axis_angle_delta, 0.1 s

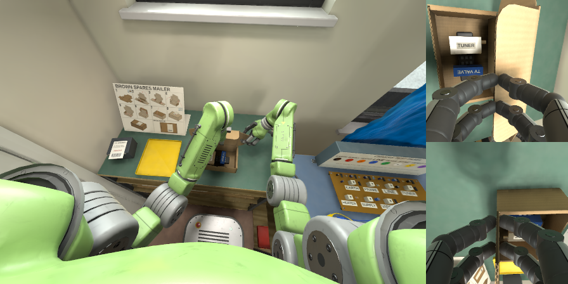R 538 -123 143, 1 44 -90, -100 4 0, 0, tips 18 -7 147, 18 9 147, -18 10 146, -18 -8 148. L 481 19 233, 36 -1 -93, 93 -2 36, 0, tips 18 8 145, 18 -6 146, -18 -7 146, -18 4 146. Base. Head 6 57. Camera 101 6 776, 54 5 -84, 10 -99 0

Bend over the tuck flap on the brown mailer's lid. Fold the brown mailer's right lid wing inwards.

right position: -0.1 0.0 -0.1; rotation: -0.30 0.28 0.91 0.1; thumb: 0.0 2.2 -1.3; index: 0.0 -2.8 -1.7; middle: 0.0 -3.0 -1.8; ring: 0.0 3.4 -2.2
left position: -0.1 0.0 -3.1; rotation: -0.06 -1.00 0.00 3.0; thumb: 0.0 -0.2 -0.1; index: 0.0 0.5 -0.1; middle: 0.0 0.2 -0.1; ring: 0.0 -0.3 -0.1
base: 0.0 0.0 0.0
head: -0.1 0.0
